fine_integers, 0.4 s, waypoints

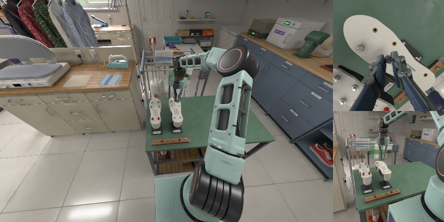R 615 -11 220, -1 0 -100, -57 -82 1, 13. Base. Camera -1 127 782, 67 -6 -74, -9 -100 0
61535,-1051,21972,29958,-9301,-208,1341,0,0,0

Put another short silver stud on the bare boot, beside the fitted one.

66145,-2806,21752,31366,-955,-98,0,-14,-17,1
